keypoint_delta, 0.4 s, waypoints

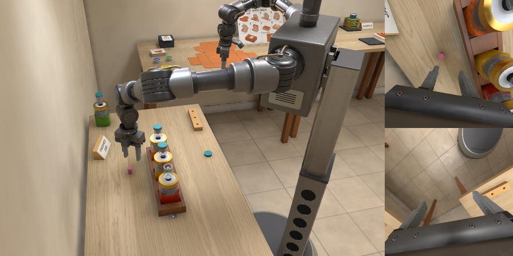R 183 742 1676, 0 100 0, -14 0 -99, 110. L -234 858 1039, 0 100 0, 94 0 -35, 47. Base. Camera 1832, 1 57 82, 100 -1 0

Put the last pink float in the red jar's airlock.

R501500500 L478529520499500502498499500
